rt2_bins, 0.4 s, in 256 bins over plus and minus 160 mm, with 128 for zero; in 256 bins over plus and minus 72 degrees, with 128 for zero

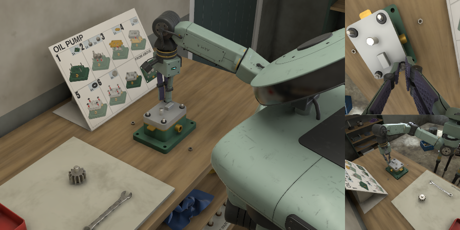R 725 -170 109, 0 0 -100, 98 -18 0, 12. Base. Camera -154 598 848, 61 -55 -57, -67 -75 1

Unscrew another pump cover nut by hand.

0 128 127 128 128 128 212 255 128 128 128
